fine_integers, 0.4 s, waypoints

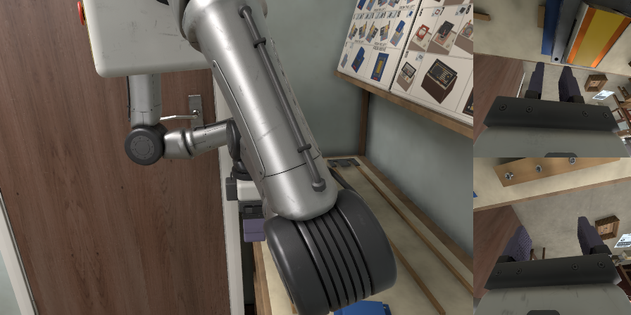R 144 -124 127, 0 0 -100, -31 -95 0, 77. L 281 111 88, -6 2 -100, -31 -95 0, 27. Base. Camera -71 -700 489, 29 89 -34, 94 -33 -5
14406,-12353,12666,-31026,4937,7,7712,28103,11057,8847,-30893,4943,995,2703,0,0,0

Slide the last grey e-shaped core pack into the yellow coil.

14469,-12333,12674,-31021,4936,-3,7712,34793,15435,10682,-30878,4923,841,7703,2,19,2
